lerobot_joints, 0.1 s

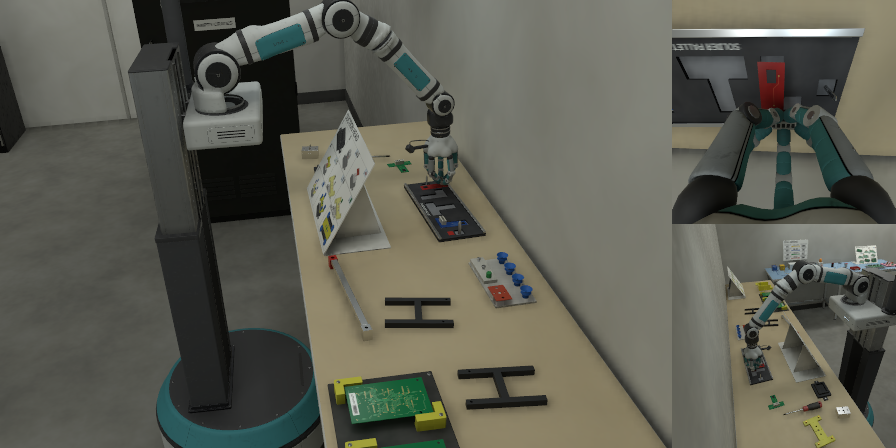R joints -7 67 72 0 39 -33, 705 82 62, 4 0 -100, 76 65 3, 16, tips 0 -13 146, 12 -4 147, 13 17 146, -8 10 146, -22 -8 145. Torso joints 871. Base. Camera 228 -1739 977, 6 87 -50, 99 -10 -5
{"j1.pos": -7.3, "j2.pos": 66.7, "j3.pos": 71.8, "j4.pos": -0.4, "j5.pos": 39.0, "j6.pos": -33.0, "grip.pos": 10, "thumb_x.pos": 0.0, "thumb_y.pos": -13.4, "thumb_z.pos": 145.5, "index_x.pos": 11.8, "index_y.pos": -4.0, "index_z.pos": 146.6, "middle_x.pos": 12.7, "middle_y.pos": 17.3, "middle_z.pos": 145.7, "ring_x.pos": -8.0, "ring_y.pos": 10.5, "ring_z.pos": 146.4, "little_x.pos": -21.9, "little_y.pos": -7.7, "little_z.pos": 145.3, "t1.pos": 870.7, "forward.pos": 0.0, "left.pos": 0.0, "turn_left.pos": 0.0}

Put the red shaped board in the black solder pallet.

{"j1.pos": -7.2, "j2.pos": 69.0, "j3.pos": 69.4, "j4.pos": 0.0, "j5.pos": 40.0, "j6.pos": -34.3, "grip.pos": 1, "thumb_x.pos": -2.0, "thumb_y.pos": -7.0, "thumb_z.pos": 142.0, "index_x.pos": 1.7, "index_y.pos": 4.0, "index_z.pos": 139.6, "middle_x.pos": 3.7, "middle_y.pos": 6.6, "middle_z.pos": 138.9, "ring_x.pos": 2.8, "ring_y.pos": -4.4, "ring_z.pos": 134.6, "little_x.pos": -7.1, "little_y.pos": -1.6, "little_z.pos": 137.6, "t1.pos": 870.8, "forward.pos": 0.0, "left.pos": 0.1, "turn_left.pos": 0.0}
